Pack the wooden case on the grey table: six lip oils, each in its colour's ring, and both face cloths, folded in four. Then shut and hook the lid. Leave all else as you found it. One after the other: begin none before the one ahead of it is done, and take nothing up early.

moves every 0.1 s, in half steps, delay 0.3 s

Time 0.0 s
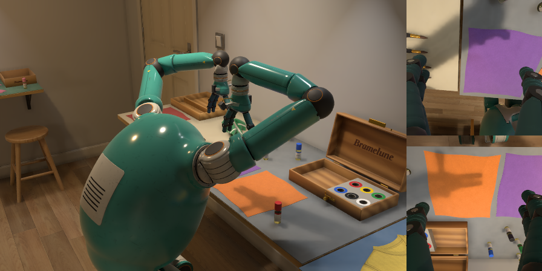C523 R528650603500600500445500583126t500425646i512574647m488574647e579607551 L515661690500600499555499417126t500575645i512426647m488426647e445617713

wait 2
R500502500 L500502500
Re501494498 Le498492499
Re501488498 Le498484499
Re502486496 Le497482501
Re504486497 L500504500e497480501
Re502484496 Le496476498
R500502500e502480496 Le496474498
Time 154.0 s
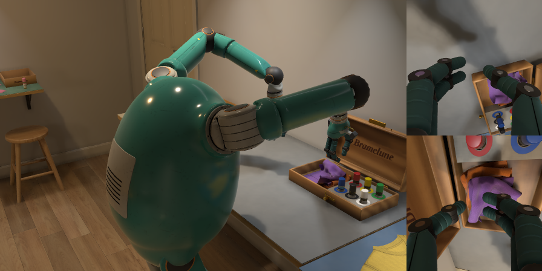C523 R620676610516598515415521452023t500479645i512520647m488520646e597594533 L565667646510600501597490520024t500521646i512480647m488480647e498581677

R500500500 L443490522500512509500e450490507
L473494510500506504500
L492498503
hold
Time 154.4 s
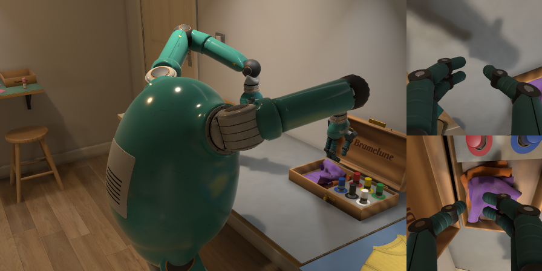C523 R619676610516598515415521452023t500479645i512520647m488520646e597594533 L543663655502600500600498503024t500521646i512480647m488480647e477579683

hold
R488514516499500497500t500504500i500496500m500496500e492500521
R474528532500500496500t500505500i500495500m500495500e488508541
R463542547499500493500t500505500i500495500e482518553
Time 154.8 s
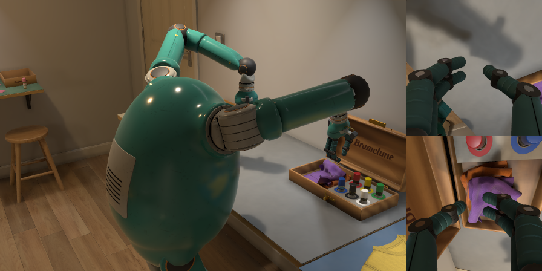C523 R620676610516598515415521452023t500479645i512520647m488520646e597594533 L539662656500600500600500501024t500521646i512480647m488480647e474578684

R460546552498500490500t500503499i500498499e476524560
R462548548500500491500t500508497i500494498m500494498e474528556
R468542540501500494500t500502499i500498499m500498499e476526546
R481536522t500505499i500496499m500496499
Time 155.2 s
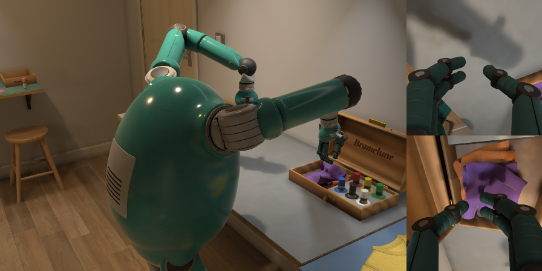C523 R614683618520597514416524452014t500484645i512515647m488515646e594596540 L539662656500600500600500501024t500521646i512480647m488480647e474578684

R492536507t500497502i500502501m500502501
R498526504
R498526499
R495518496
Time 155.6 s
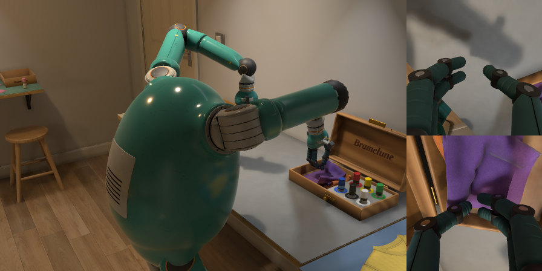C523 R608692624524596514417527452006t500489644i512512645m488512645e589602550 L539662656500600500600500501024t500521646i512480647m488480647e474578684

R490506493t500499500
R488500492
R488498492
R488500492
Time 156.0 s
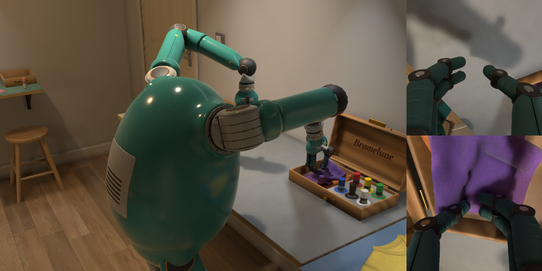C523 R607696624524596514417527452011t500486645i512514646m488514646e589605551 L539662656500600500600500501024t500521646i512480647m488480647e474578684

R488500492
hold
hold
hold
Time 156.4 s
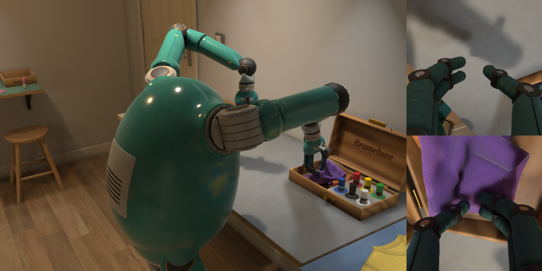C523 R605696622524596514417528452012t500485645i512514646m488514646e589604550 L539662656500600500600500501024t500521646i512480647m488480647e474578684

R500506500
R500512500
R496510498
R492504494
R488500492
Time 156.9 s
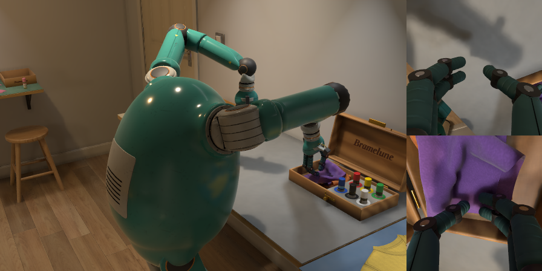C523 R604697622524596514417527452012t500485645i512514646m488514646e590604549 L539662656500600500600500501024t500521646i512480647m488480647e474578684

R486500491i500501501
R488502492e497488501
R490502493e496490503
R491500496e500496500
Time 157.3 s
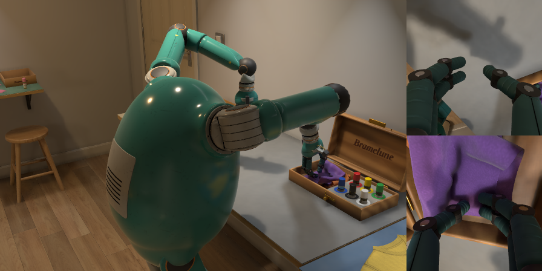C523 R603698621524596514417528452011t500485645i512513646m488514646e590604549 L539662656500600500600500501024t500521646i512480647m488480647e474578684

L500502500
Ri500502501
hold
Ri500503501
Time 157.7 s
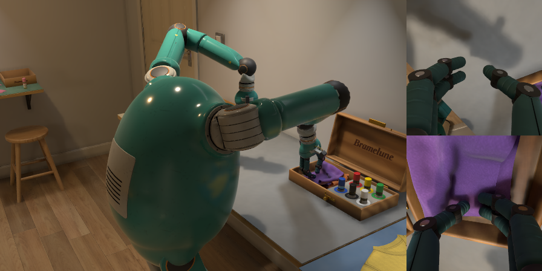C523 R600698620524596514417528452011t500485645i512513646m488514646e590602549 L539662656500600500600500501024t500521646i512480647m488480647e474578683

hold
R501498498
R503488495
R508480488
R516482476i500501500
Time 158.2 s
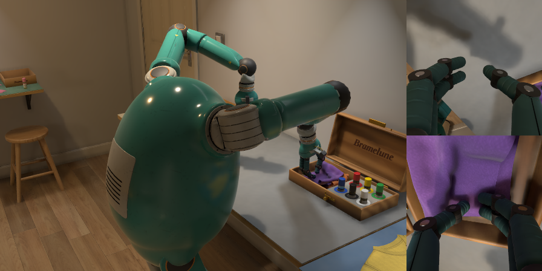C523 R600698620524596514417528452011t500485645i512513647m488514646e590602549 L539662656500600500600500501024t500521646i512480647m488480647e474578684

R521490466i500499499
R521492464
R521490466
R518482471
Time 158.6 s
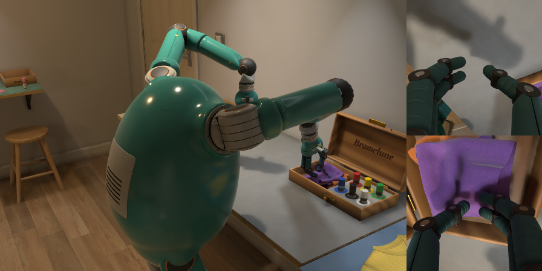C523 R602695617524596514417528452012t500485645i512515647m488514646e591599546 L539662656500600500600500501024t500521646i512480647m488480647e474578684

R510474483
R496468509e495476506
R483474536
R477492553
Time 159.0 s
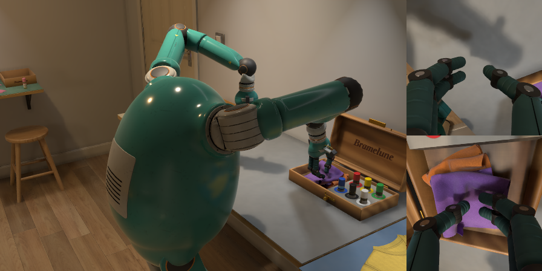C523 R606692609524596514417528452012t500485645i512514646m488514646e595596538 L539662656500600500600500501024t500521646i512480647m488480647e474578684

R483510556
R498526541
R513528528
R526518521
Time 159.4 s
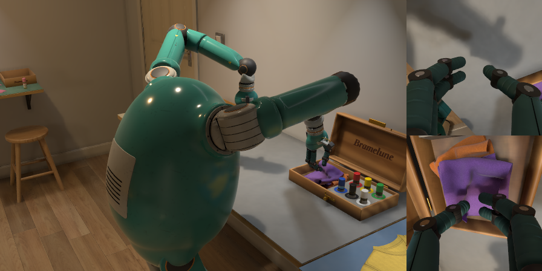C523 R604687615524596514417528452012t500485645i512514646m488514646e592594543 L539662656500600500600500501024t500521646i512480647m488480647e474578684

R531506519
R533504520
R532498517
R523482507
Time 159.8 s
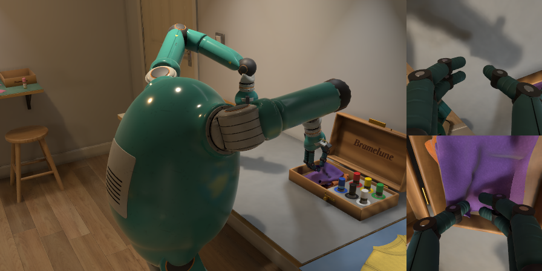C523 R606692623523596514417527452012t500485645i512514646m488514646e590601549 L539662656500600500600500501024t500521646i512480647m488480647e474578684

R514464498e500474496
R509450486501500498500
R509446471
R518450447
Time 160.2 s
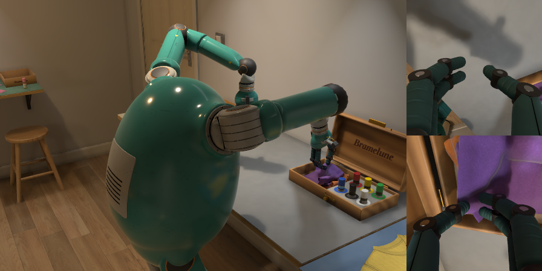C523 R612691626523596514417527452012t500485645i512514646m488514646e589604551 L539662656500600500600500501024t500521646i512480647m488480647e474578684

R524452434
R521464441
R515478458
R507490481
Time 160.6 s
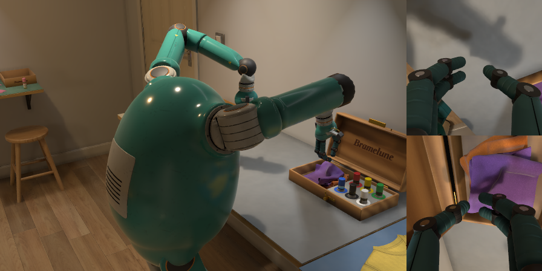C523 R615680619524596514417528452012t500485645i512514646m488514646e592595543 L539662656500600500600500501024t500521646i512480647m488480647e474578684

hold
R500500500
hold
R503494499t500494500i500506500m500506500e496490503
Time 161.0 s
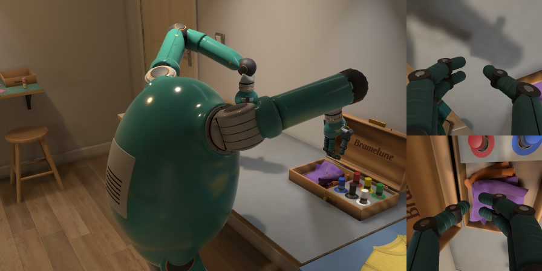C523 R618674610524596514417528452012t500485645i512514646m488514646e595590533 L539662656500600500600500501024t500521646i512480647m488480647e474578684

R512476497502500496500t500485500i500515500m500515500
R524450496505500489500t500478500i500522500m500522500
R537420491508500484500
R547400489511500481500i500511500
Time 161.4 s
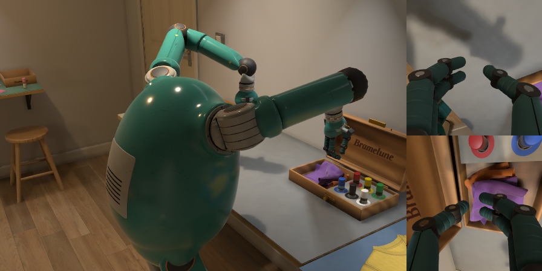C523 R619673610524596514417528452017t500482645i512516646m488516646e595589534 L539662656500600500600500501024t500521646i512480647m488480647e474578684

R555394491512500479500e493450463
R563408498511500481500e492462479
R570442515506500487500e497492507
R571478527e499520530
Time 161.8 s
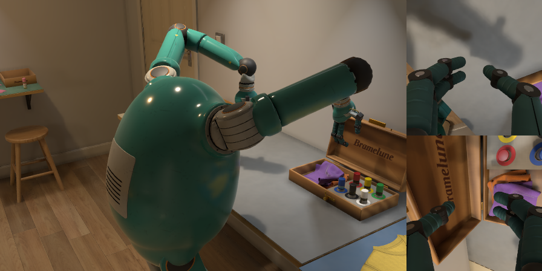C523 R628654608536591521422542454056t500463645i512536646m488536646e595581527 L539662656500600500600500501024t500521646i512480647m488480647e474578683

R559498530501500498500
R542504524
R519508511
hold
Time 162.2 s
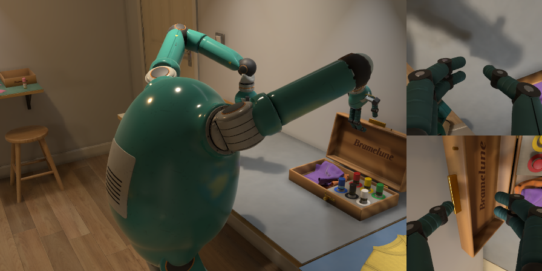C523 R643644612543587524425549456057t500462645i512536646m488537646e594578528 L539662656500600500600500501024t500521646i512480647m488480647e474578684

R502498501
hold
R500502500
R500504500
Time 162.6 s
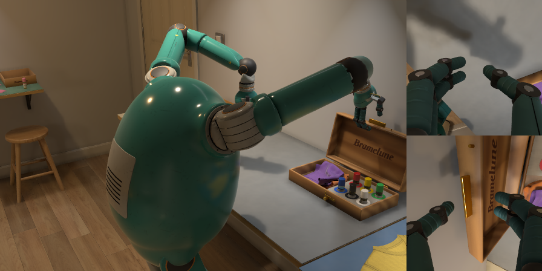C523 R647644614543587525425549456057t500462645i512536646m488537646e594582532 L539662656500600500600500501024t500521646i512480647m488480647e474578684

R501514498
R502526496t500505500i500495500m500495500
R502530496
R497522496t500505500i500495500
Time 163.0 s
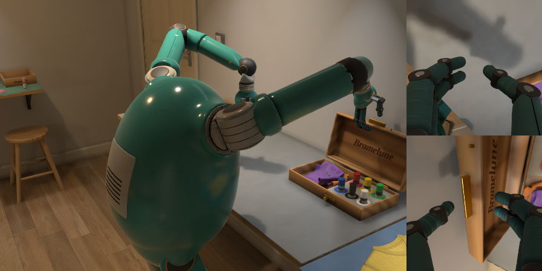C523 R647645614543587525425550456057t500462645i512536646m488537646e594582532 L539662656500600500600500501024t500521646i512480647m488480647e474578684

R483504490499500502500t500501500i500495500m500495500
R469488481498500504500t500499500i500495500m500495500
R455480474497500507500t500499500i500495500m500495500e498466472
R446480468497500507500i500495500m500495500e497462470
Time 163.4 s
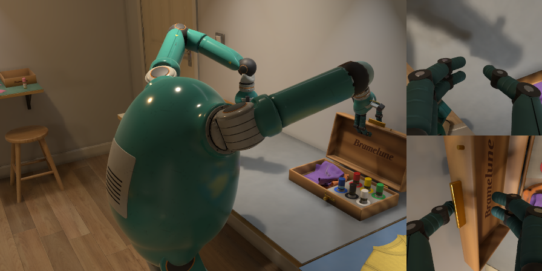C523 R647650613543587525425550456050t500465646i512532647m488532646e595584532 L539662656500600500600500501024t500521646i512480647m488480647e474578684

R439486465495500506500i500495500m500495500e496466463
R437492464i500495500m500495500e496470463
R437500464500500500500i500495500m500495500e496474461
R437510464502500496500i500495500m500495500e496478461
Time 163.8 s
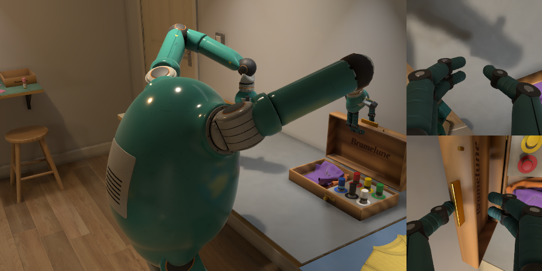C523 R636647607539589523423545455045t500464646i512526646m488526646e594578525 L539662656500600500600500501024t500521646i512480647m488480647e474578684

R439518465508500488500i500495500m500496500e496480463
R439526465512500479500i500495500m500496500
R441534466515500474500i500495500m500496500
R446538468515500472500i500495500m500496500
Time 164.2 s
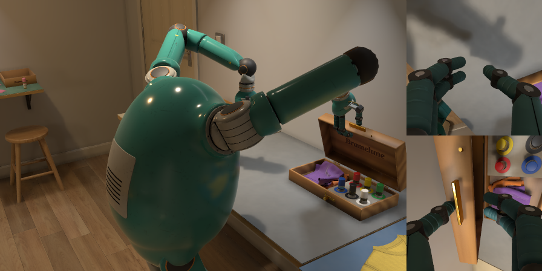C523 R623647599542588523424548455040t500464646i512521646m488521646e594572516 L539662656500600500600500501024t500521646i512480647m488480647e474578684

R451544473518500471500i500495500m500496500
R454546476518500471500i500495500m500495500
R456548477518500471500i500495500
R461550479518500471500i500499500m500495500
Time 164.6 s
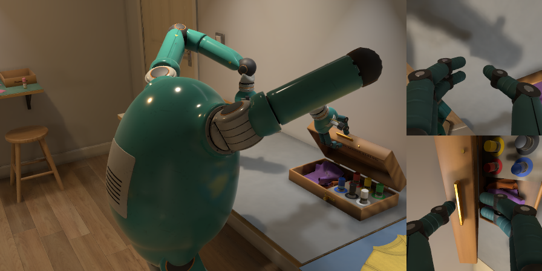C523 R611654592559574533436567462034t500464646i512515647m488516646e594572511 L539662656500600500600500501024t500521646i512480647m488480647e474578684

R463556480517500473500m500495500
R466558482515500474500m500495500
R470560484514498476500t500502499i500498499m500499499
R476558486512500479500t500505499i500495498m500498498e496588547
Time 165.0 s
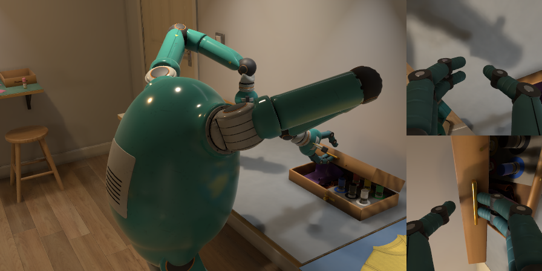C523 R602665587573554542453584472031t500464646i512512647m488512647e598585518 L539662656500600500600500501024t500521646i512480647m488480647e474578684

R481556489509500485500t500507499i500494498m500496498e492578540
R484550492508500488500e491568529
R487546494504500491500t500505500i500495499m500496499
R493534497503500495500t500504499i500495499m500496499
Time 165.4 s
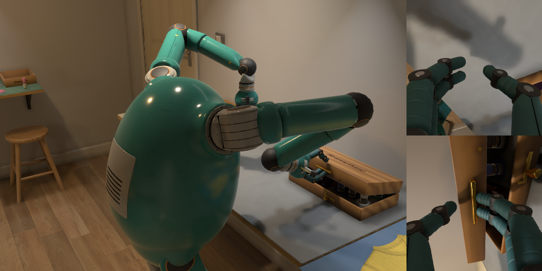C523 R596677583580537546468593481026t500467645i512510646m488510646e599605529 L539662656500600500600500501024t500521646i512480647m488480647e474578684

R495526497502500496500m500496499
R496518498502500496500t500503499i500496499m500496499
Rt500502500i500496499
Rm500497500
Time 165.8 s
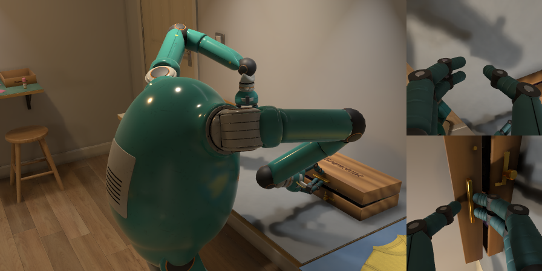C523 R594686582582531548473595484016t500473644i512506645m488506645e597618534 L539662656500600500600500501024t500521646i512480647m488480647e474578684

Rt500502501
Rt500502500i500497500m500497500
Rt500502500i500496500m500497500
Rt500502499i500496499m500496499
Rt500502500i500498499m500498499
